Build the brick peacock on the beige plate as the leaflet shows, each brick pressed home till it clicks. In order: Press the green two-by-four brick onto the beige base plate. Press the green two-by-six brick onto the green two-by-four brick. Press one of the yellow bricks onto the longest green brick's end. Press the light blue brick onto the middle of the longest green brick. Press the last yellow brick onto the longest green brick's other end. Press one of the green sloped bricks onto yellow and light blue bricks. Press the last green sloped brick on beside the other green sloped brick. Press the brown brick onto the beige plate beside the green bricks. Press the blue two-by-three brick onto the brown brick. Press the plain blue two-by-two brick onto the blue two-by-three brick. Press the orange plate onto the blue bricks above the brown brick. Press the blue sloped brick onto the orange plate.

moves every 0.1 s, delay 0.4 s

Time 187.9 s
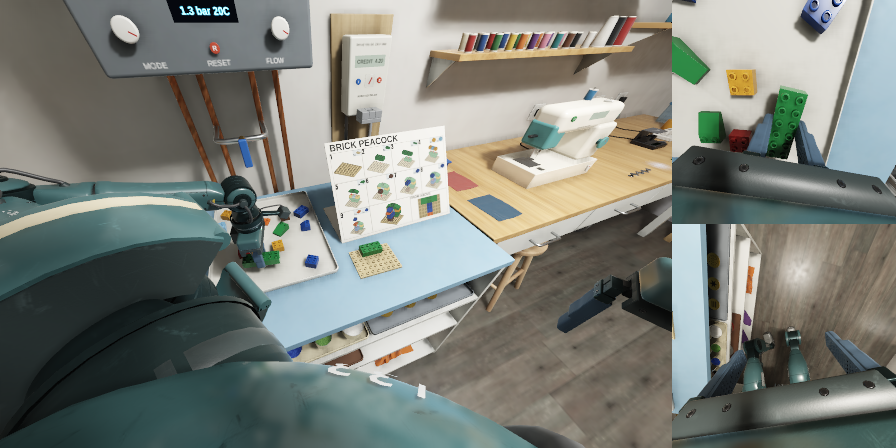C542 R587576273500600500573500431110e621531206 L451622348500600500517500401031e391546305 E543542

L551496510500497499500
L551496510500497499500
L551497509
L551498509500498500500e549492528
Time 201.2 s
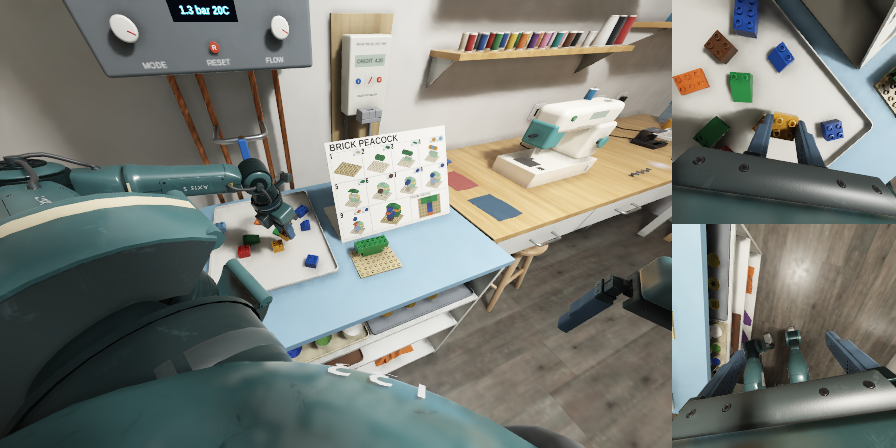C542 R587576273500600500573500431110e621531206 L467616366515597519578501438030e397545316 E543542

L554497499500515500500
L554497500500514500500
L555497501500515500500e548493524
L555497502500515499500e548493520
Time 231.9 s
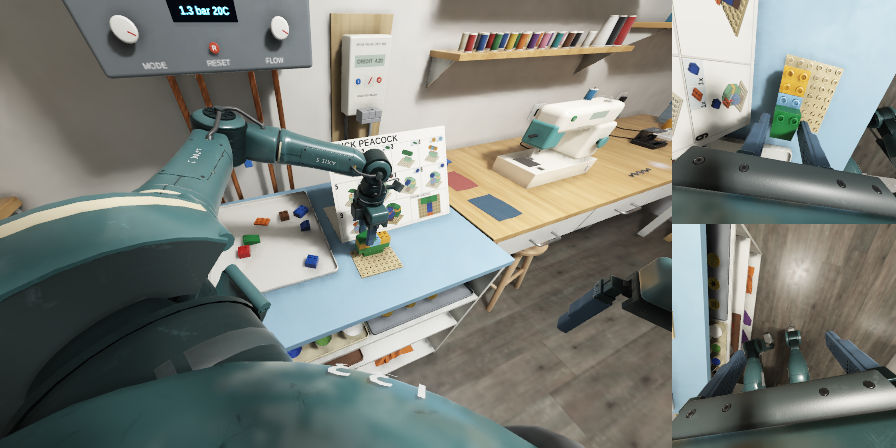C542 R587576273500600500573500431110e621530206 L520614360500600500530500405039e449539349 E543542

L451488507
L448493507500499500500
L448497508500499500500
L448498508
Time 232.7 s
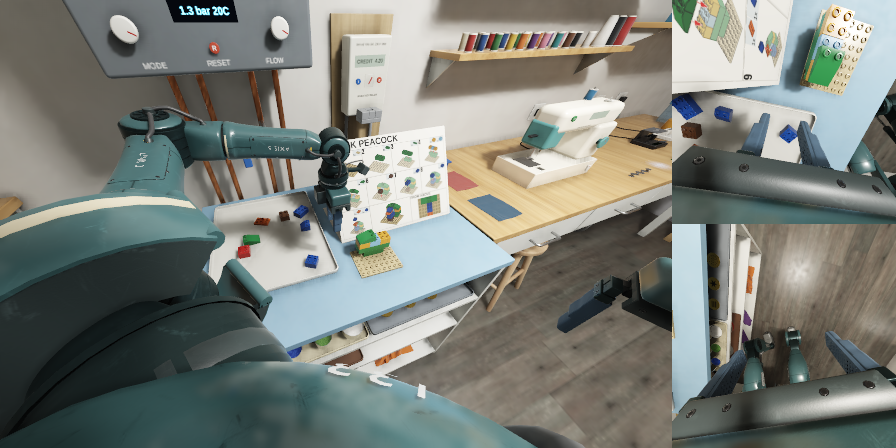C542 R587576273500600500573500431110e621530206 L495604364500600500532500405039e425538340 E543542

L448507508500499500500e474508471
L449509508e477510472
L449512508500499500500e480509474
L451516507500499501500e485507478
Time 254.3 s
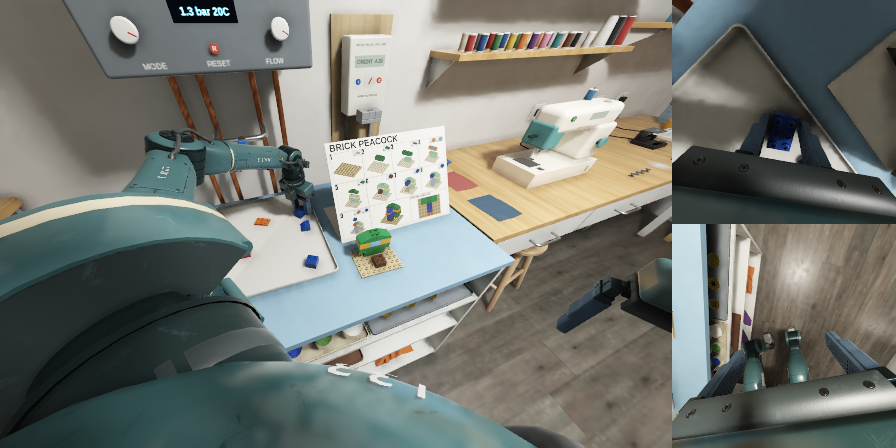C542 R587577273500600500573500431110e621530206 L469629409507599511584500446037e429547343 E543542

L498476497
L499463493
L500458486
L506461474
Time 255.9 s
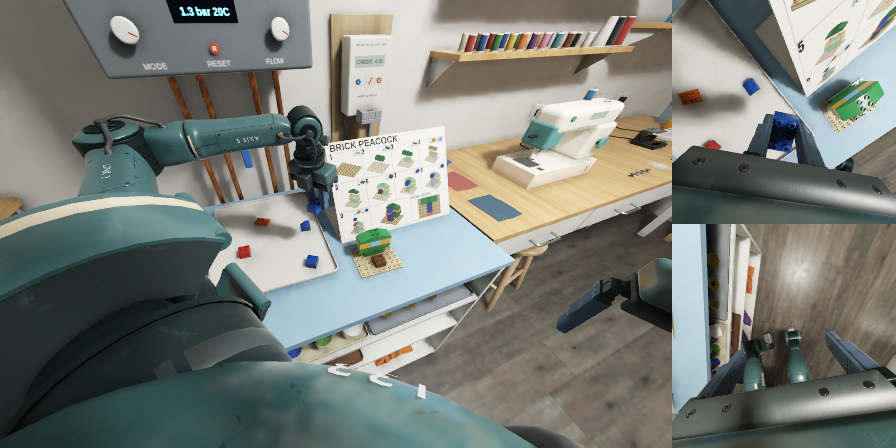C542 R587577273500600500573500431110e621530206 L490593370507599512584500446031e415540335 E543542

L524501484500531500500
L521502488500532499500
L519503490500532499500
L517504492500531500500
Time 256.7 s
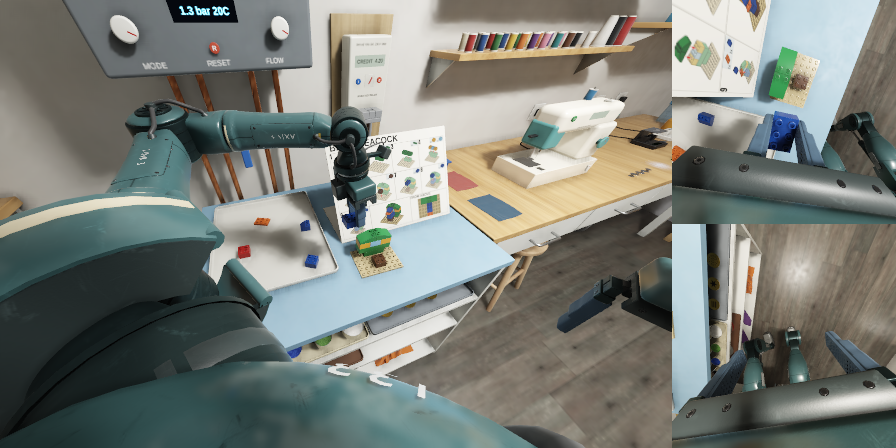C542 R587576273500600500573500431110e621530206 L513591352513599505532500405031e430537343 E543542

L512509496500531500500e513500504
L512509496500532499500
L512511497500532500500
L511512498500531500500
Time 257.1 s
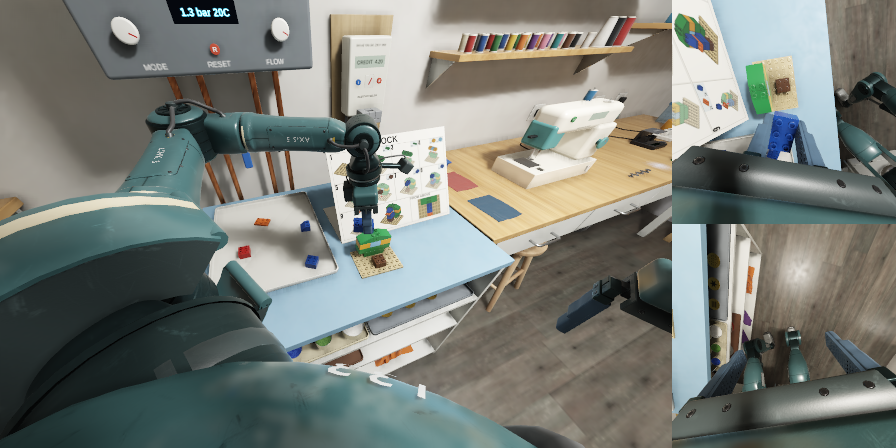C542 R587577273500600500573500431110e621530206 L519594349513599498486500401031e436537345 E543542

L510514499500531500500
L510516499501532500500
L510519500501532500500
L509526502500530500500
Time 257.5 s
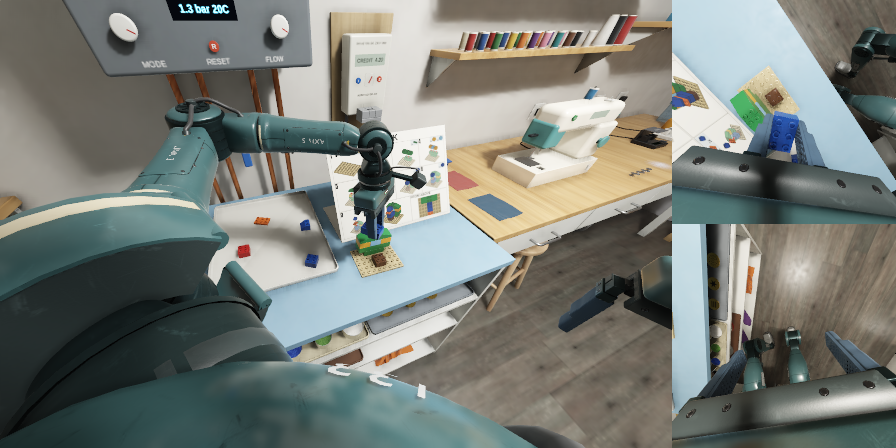C542 R587576273500600500573500431110e621530206 L524597348511599492443500418031e443537347 E543542

L507531504500527500500
L504532505500517500500
L502529505
L500521503500501499500
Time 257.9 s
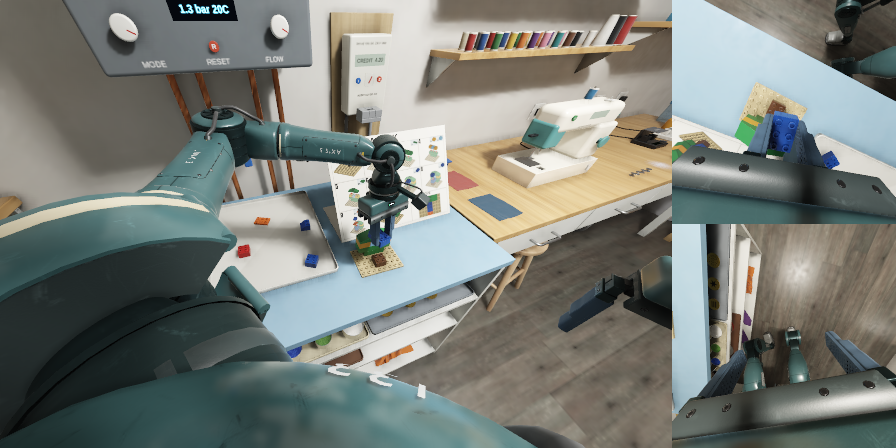C542 R587576273500600500573500431110e621530206 L528605348506599488412500452031e450540349 E543542

L500512501
L500505501
L500502500
hold
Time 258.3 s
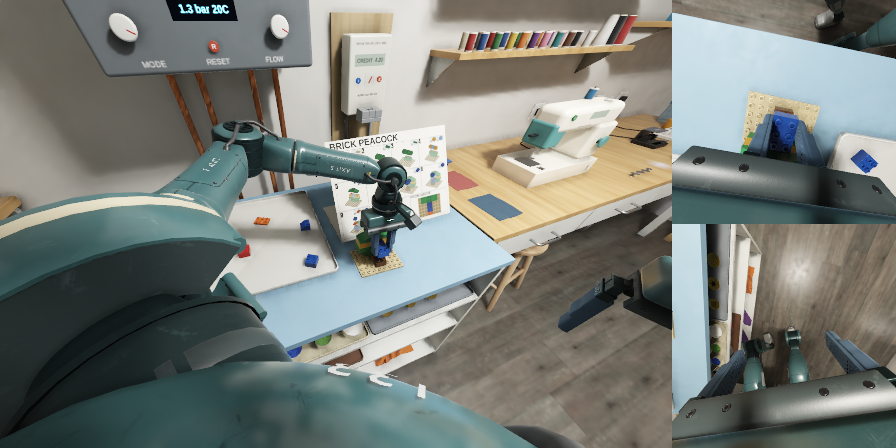C542 R587576273500600500573500431110e621530206 L530618349504599486404499470031e455545349 E543542

hold
hold
hold
hold
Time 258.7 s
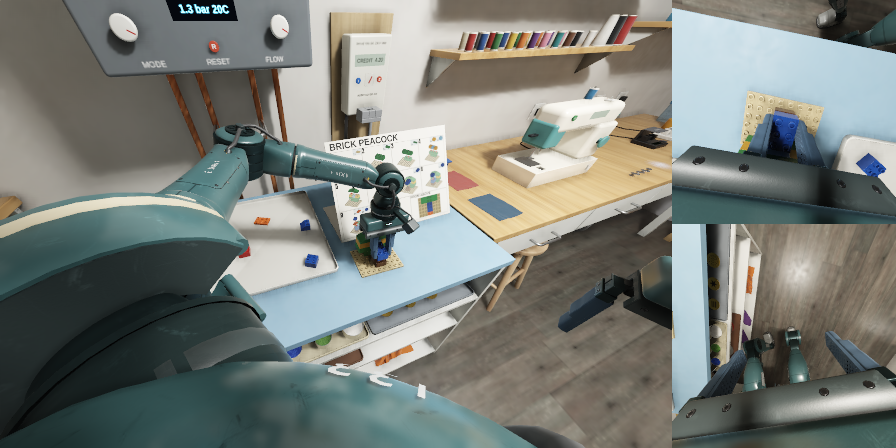C542 R587576273500600500573500431110e621530206 L530620350504599487404500471031e455547349 E543542

L500501501
L500503502500499500500e501498500
L500506502e502498500
L500507501
L500510500
L500510500
L500511500
hold
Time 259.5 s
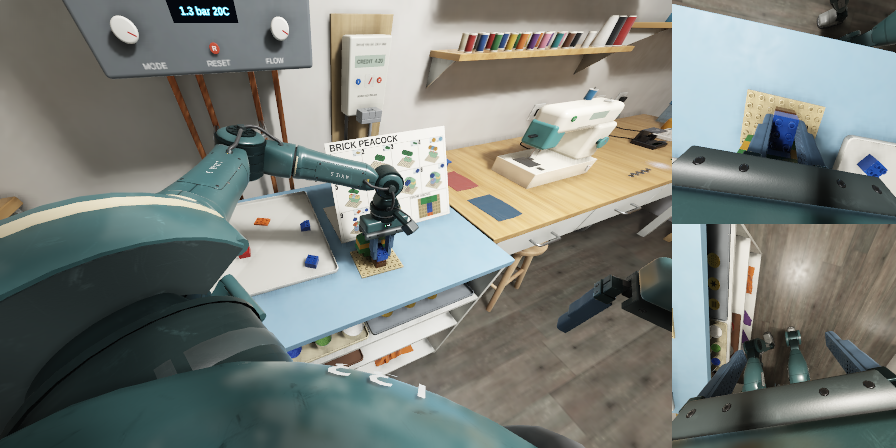C542 R587577273500600501573500431110e621530206 L530622350504599487405500470031e456547349 E543542

L500505500
L500501500
L500500500
hold
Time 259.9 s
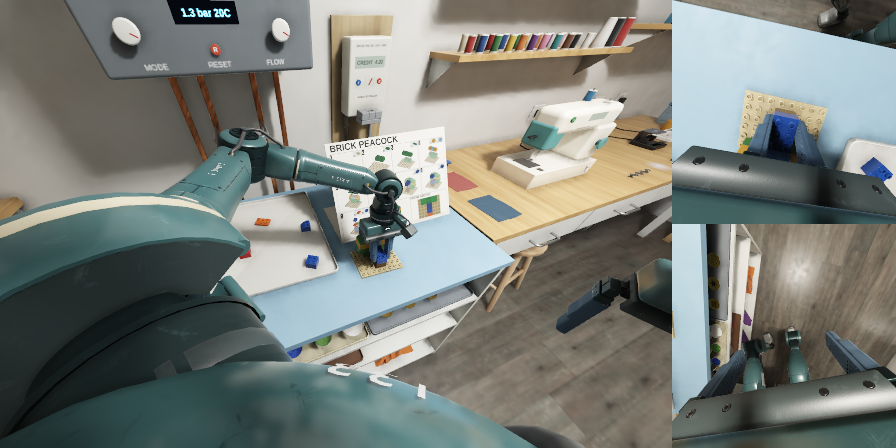C542 R587577273500600501573500431110e621531206 L530624351504599487405500470031e457548350 E543542

hold
hold
L500500500500500500515
hold
hold
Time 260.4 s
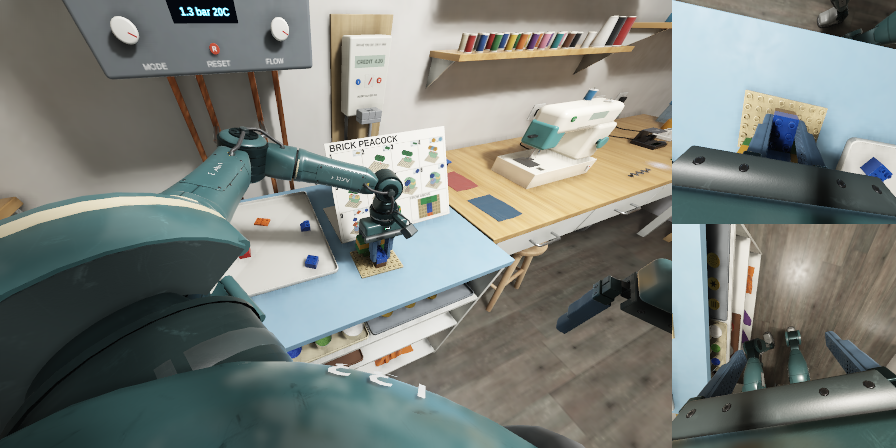C542 R587577273500600500573500431110e621531206 L530624350504599487405500470031e456548349 E543542

hold
L500498500
L500490500
L499480499
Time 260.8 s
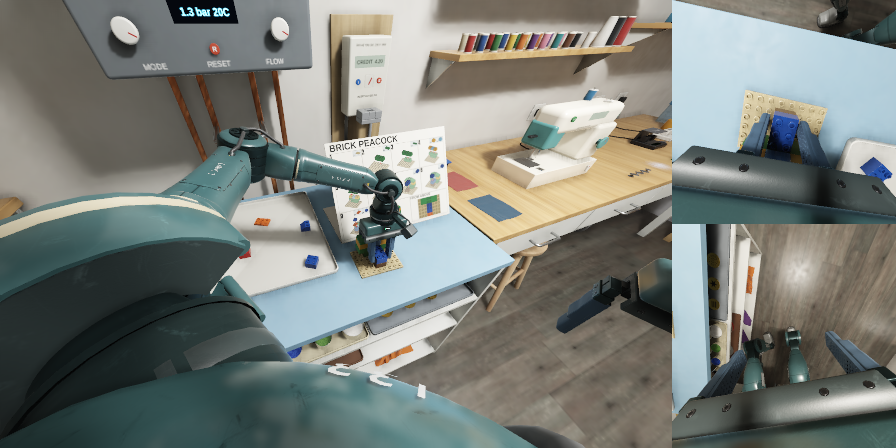C542 R587577273500600500573500431110e621531206 L530624350504599487405500470044e456548349 E543542

L491478494501502500500
L480484488502505501500
L467492491503509501500
L456499496504511501500
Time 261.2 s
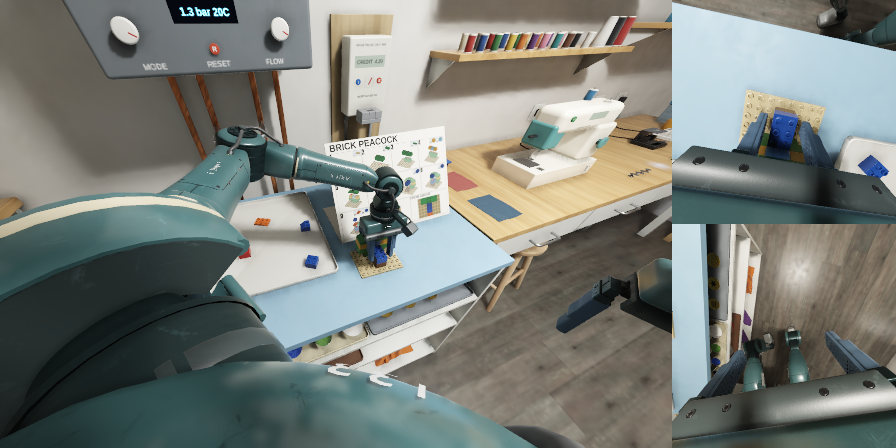C542 R587577273500600500573500431110e621531206 L530621350504599487405500470046e456547349 E543542

L451502500504512501500
L451503502504512501500
L452504504504512501500
L453506505504512501500
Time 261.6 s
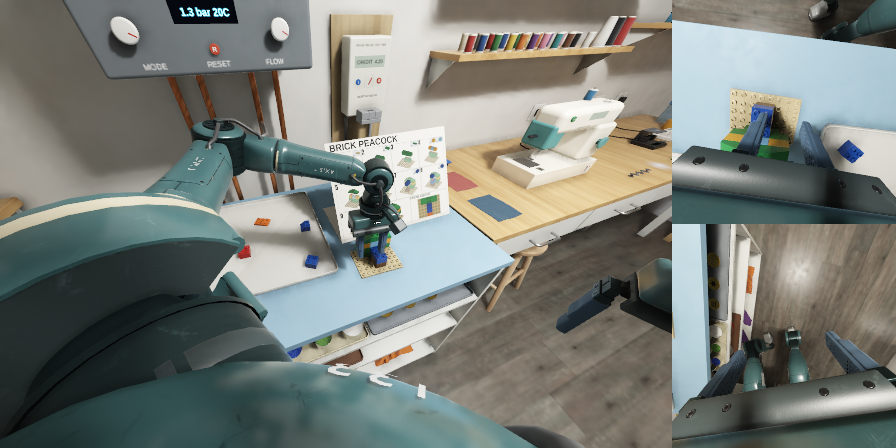C542 R587577273500600500573500431110e621531206 L520615347502599490402500479046e448544348 E543542

L455507505504511500500
L460508505503510500500
L470509504502507501500
L481509503501504501500
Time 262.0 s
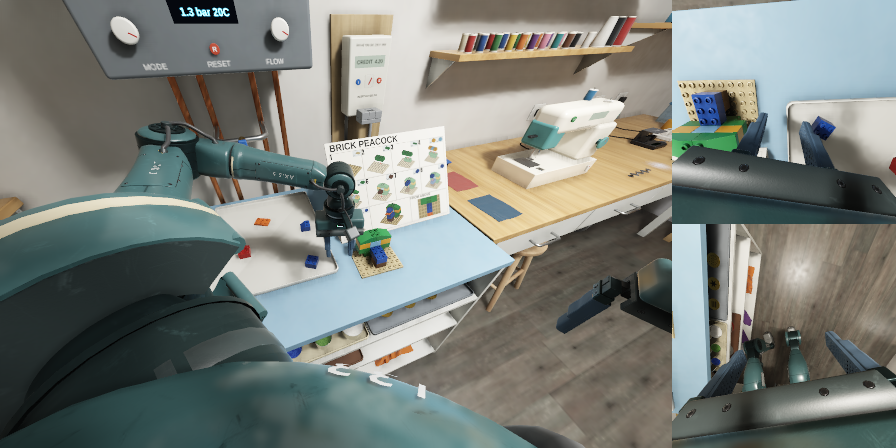C542 R587577273500600500573500431110e621531206 L499617348500600496400500496046e429544343 E543542

L491507502
L497504501
hold
hold
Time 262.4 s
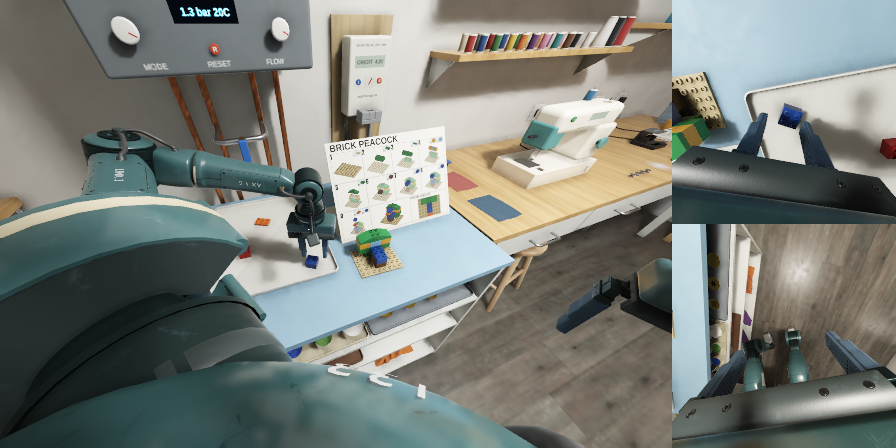C542 R587577273500600500573500431110e621531206 L484620350500600500400500509046e415543334 E543542

hold
L499504501500506500500
L499509502500511500500
L499513502500508500500
L499514500
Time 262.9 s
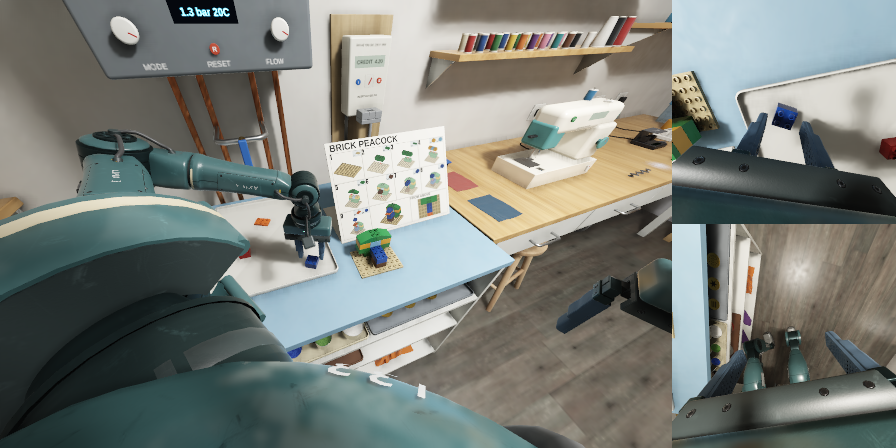C542 R587577273500600500573500431110e621531206 L482622350500600500400500510046e413544333 E543542

L500514500
L500512500
L500507500
hold
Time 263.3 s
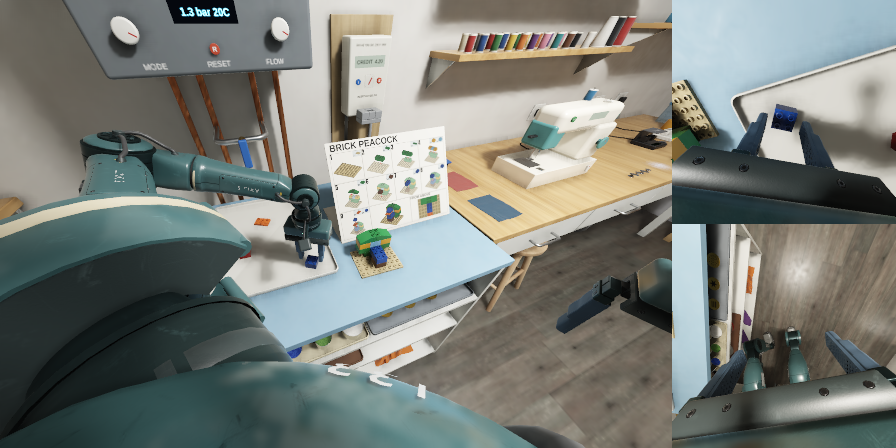C542 R587577273500600500573500431110e621531206 L482625351500600500402500520046e414544334 E543542

hold
L500500500500500500460
L500500500500500500460
L500500500500500500460
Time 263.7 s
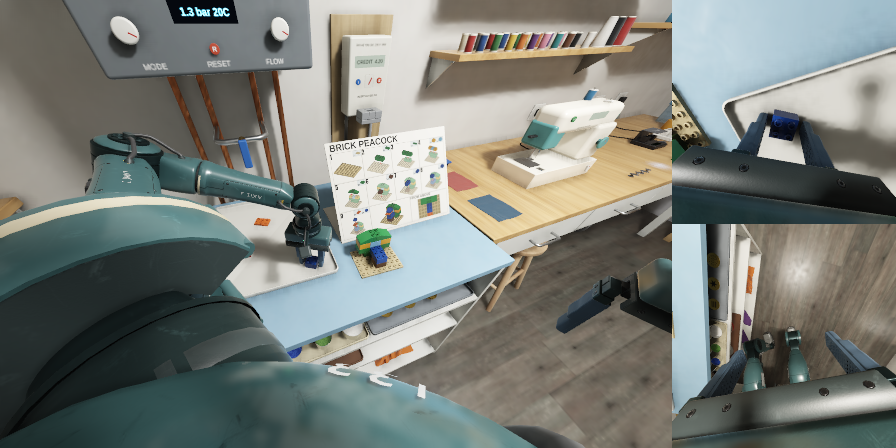C542 R587577273500600500573500431110e621531206 L482630351500600500402500520046e415545334 E543542

L500500500500500500466
hold
hold
L501498500
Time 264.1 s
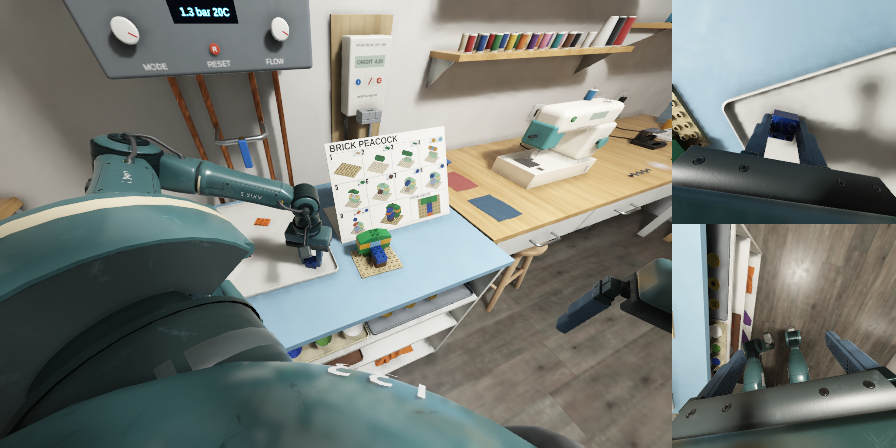C542 R587577273500600500573500431110e621531206 L482630351500600500402500520031e415545335 E543542

L502488500
L506477499
L519469497500496500500
L533468495500491500500
L545473494500487500500e533495522
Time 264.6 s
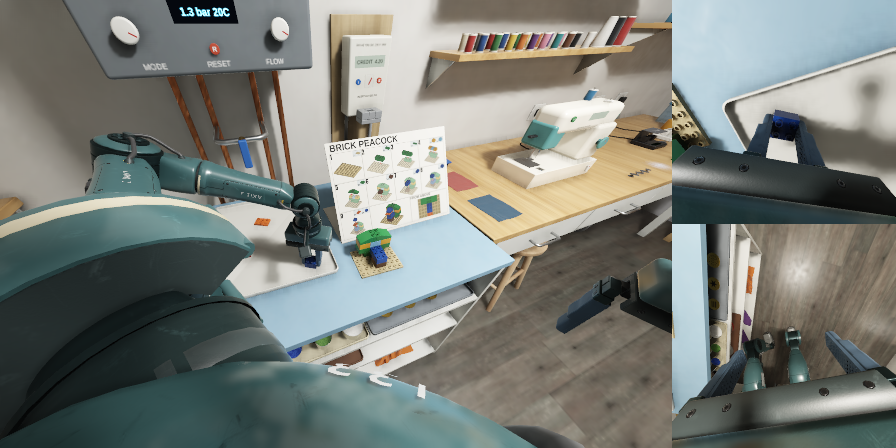C542 R587577273500600500573500431110e621531206 L482629351500600500402500520031e415545334 E543542

L550481494500485500500e541494524
L552487495500483500500e548495523
L553492496500483500500e550498519
L555497499500483499500e554498516
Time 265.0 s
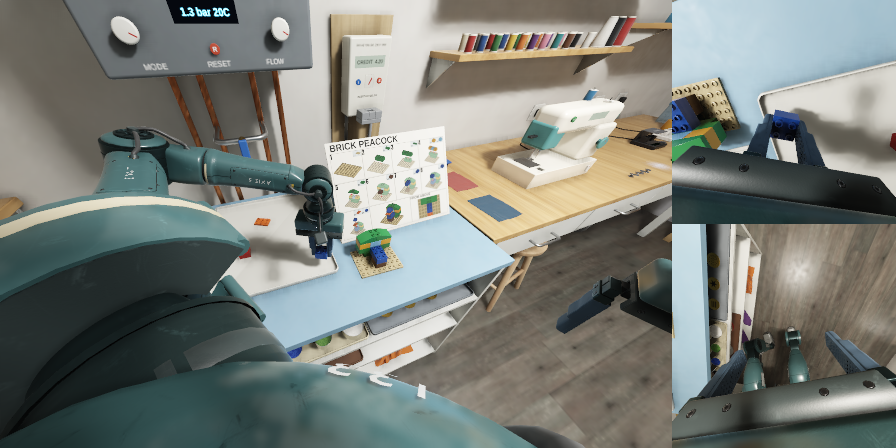C542 R587577273500600500573500431110e621531206 L492616349500600500401500511031e419544337 E543542

L552501502500483499500e551500511
L540506507500487499500e539504506
L525509511500492499500
L511510509
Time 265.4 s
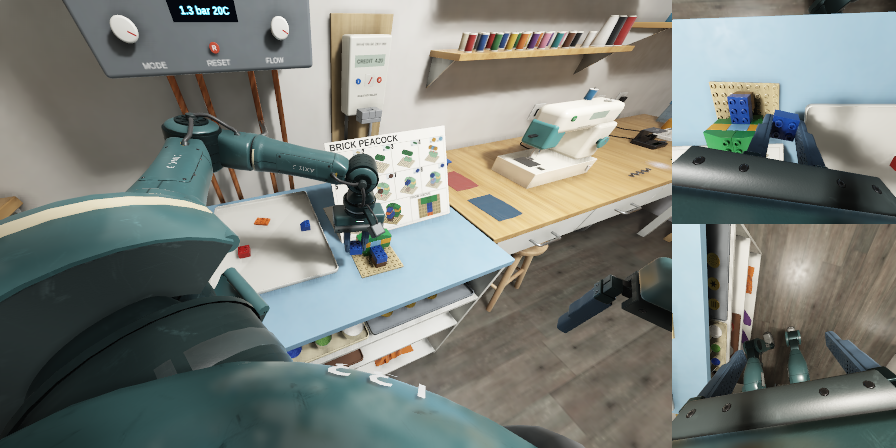C542 R587576273500600500573500431110e621530206 L514611347499600500401499487031e439541346 E543542

L504509504
L500506501500500500500
hold
hold
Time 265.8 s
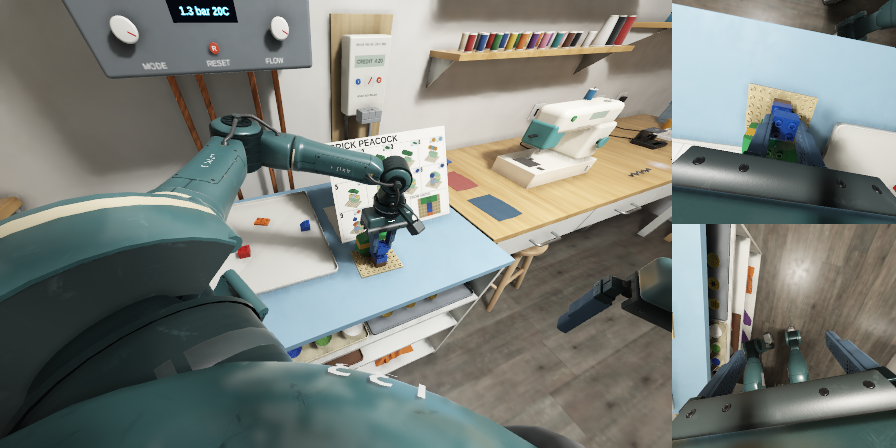C542 R587577273500600500573500431110e621530206 L529614350500600500404500470031e455543349 E543542

hold
hold
hold
hold
L500502499
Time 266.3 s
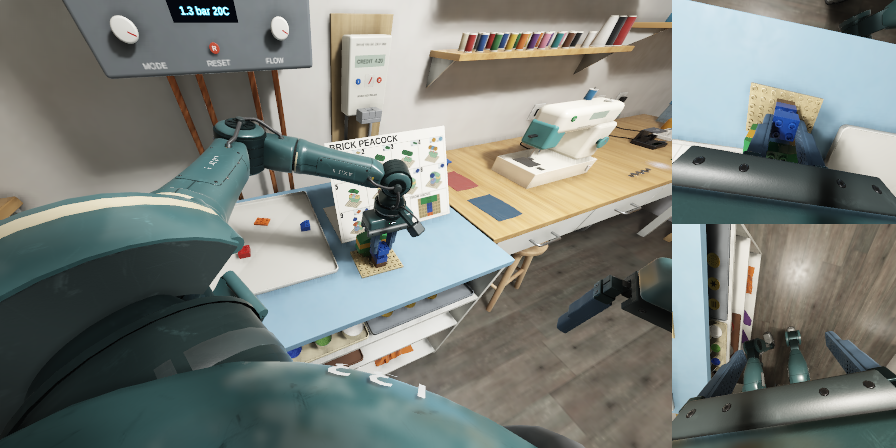C542 R587577273500600500573500431110e621530206 L530616351500600500404500470031e457544349 E543542

L501505499
L501506500
L500505501
L499504501
L499503501
L500507501
L500510500
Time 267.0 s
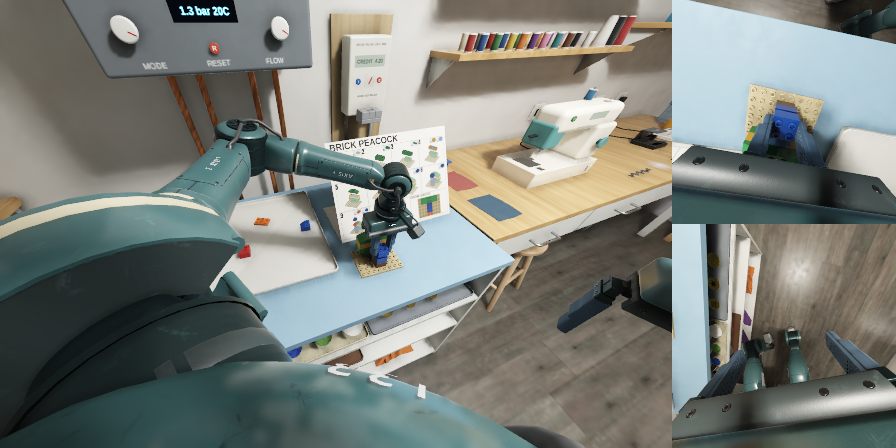C542 R587577273500600500573500431110e621530206 L530617351500600500404500470031e457544349 E543542

L500511500
hold
L500506500
L500502500
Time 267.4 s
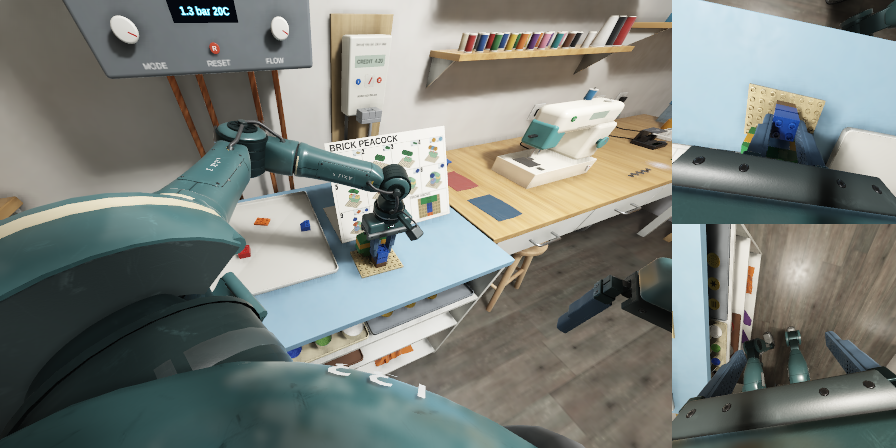C542 R587577273500600500573500431110e621530206 L530619351500600500404500470031e457545350 E543542

L500501500
hold
hold
L500501500500501500515
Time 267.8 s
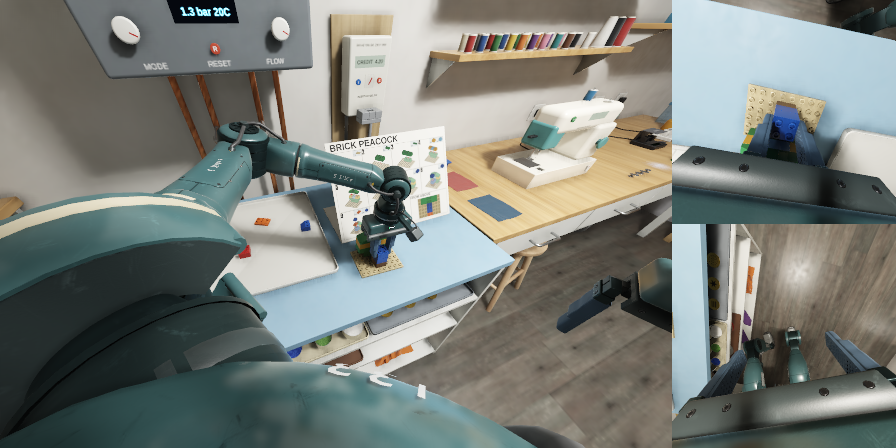C542 R587577273500600501573500431110e621530206 L530619351500600500404500470031e457545350 E543542

hold
L500501500500500500500
hold
hold
hold
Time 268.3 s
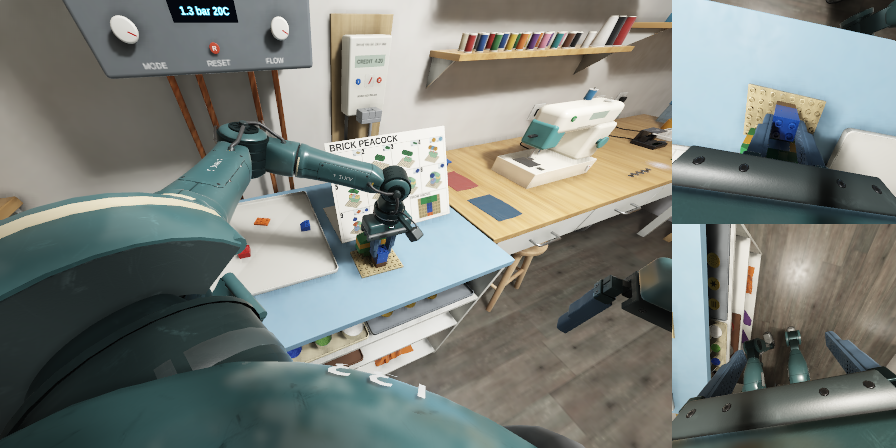C542 R587576273500600500573500431110e621530206 L530619351500600500404500471031e457545349 E543542

L500493500
L500481500
L494472503501498500500
L482469508502496501500
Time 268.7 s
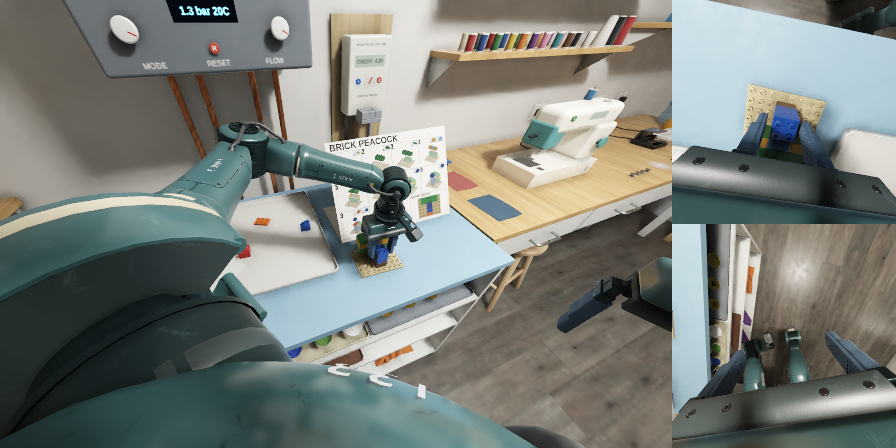C542 R587576273500600500573500431110e621530206 L530620351500600500404500471046e457546349 E543542

L471473514503492501500
L463482519504486502500
L458490521506483503500
L457495522506482504500e470496492
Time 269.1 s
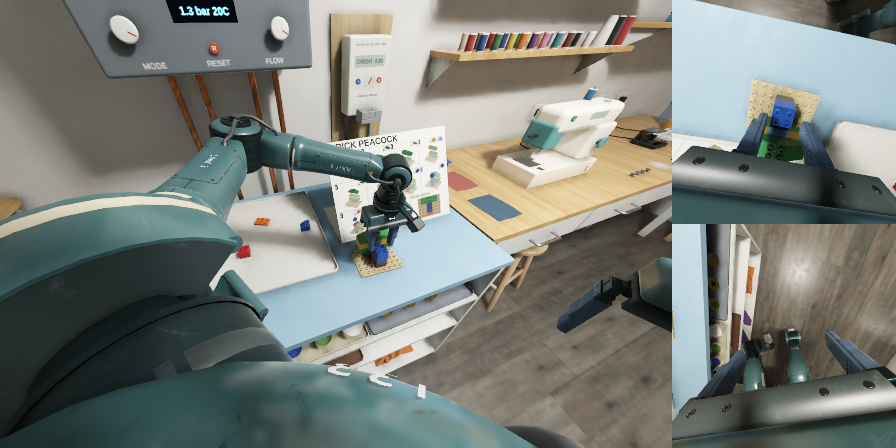C542 R587577273500600500573500431110e620530206 L528611352500600501405500469046e455543349 E543542

L457496522506482504500e472496491
L457498522506482504500e472498490
L456500521505483505500
L456500522505483505500
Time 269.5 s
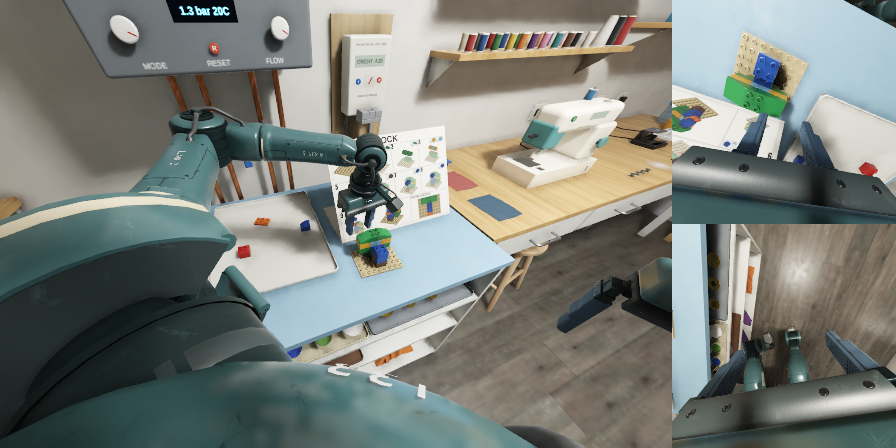C542 R587577273500600500573500431110e621530206 L512604360496600508413500451046e442540347 E543542

L456501522505482505500
L455503522505482506500
L455504522504482506500
L454505522503482506500
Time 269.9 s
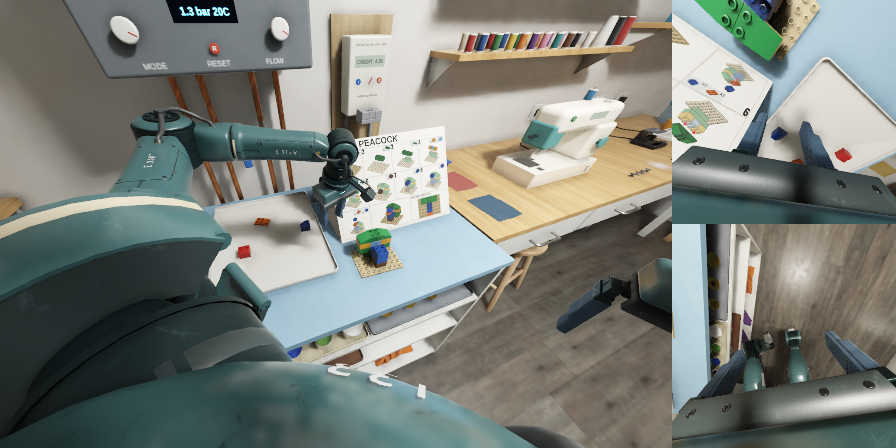C542 R587577273500600500573500431110e621530206 L494603369487598513429500430046e430539343 E543542

L453507522503482507500
L453509522503483507500
L454511522503483507500
L454513521502483506500
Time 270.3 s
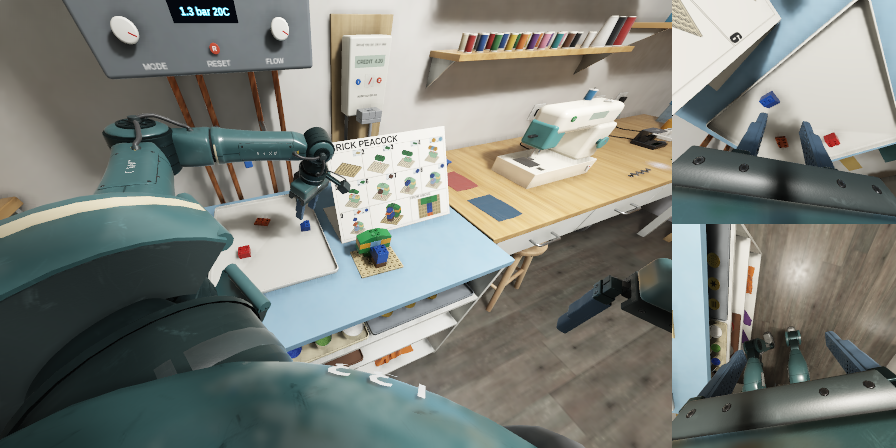C542 R587577273500600500573500431110e621530206 L474605378475596515450500414046e422540339 E543542

L456517519502486506500
L460520517501489504500
L466522513501493503500
L477520508
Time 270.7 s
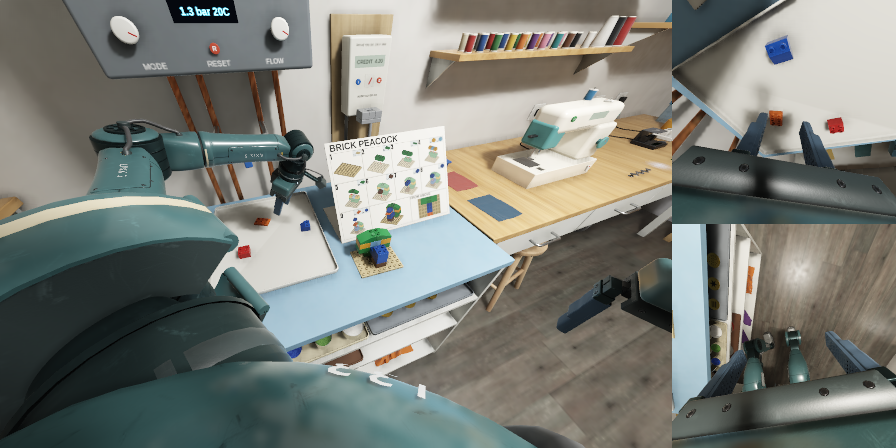C542 R587577273500600500573500431110e621530206 L454609388463592510474500404046e418542337 E543542

L487516504
L495508502500500500500
L499503501
hold
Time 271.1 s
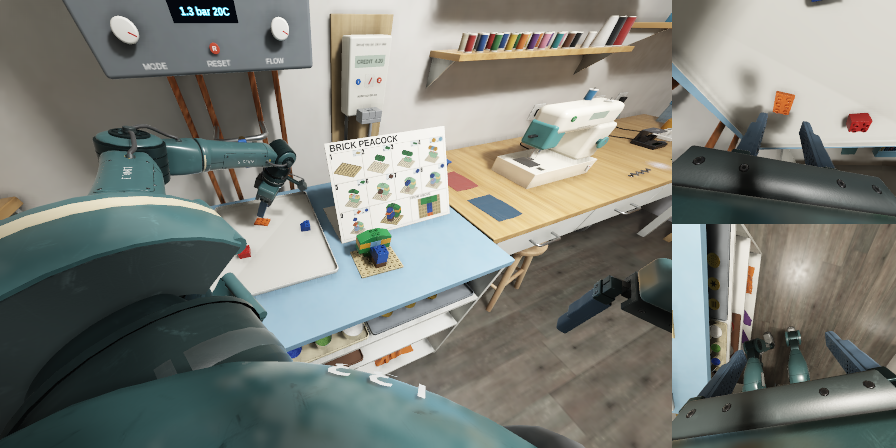C542 R587577273500600500573500431110e621530206 L439617394457590505488500401046e417543336 E543542

hold
hold
L495511501
L490521502e503500503
L490522501
